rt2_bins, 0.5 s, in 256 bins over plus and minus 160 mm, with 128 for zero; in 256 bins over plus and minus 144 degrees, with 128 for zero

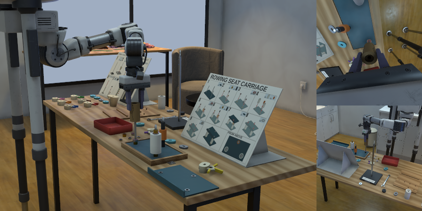R 447 -330 169, 0 0 -100, -100 2 0, 40. Base. Camera -299 -1731 539, 51 83 -23, 85 -52 0

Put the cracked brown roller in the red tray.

0 128 128 148 128 128 128 185 128 128 128
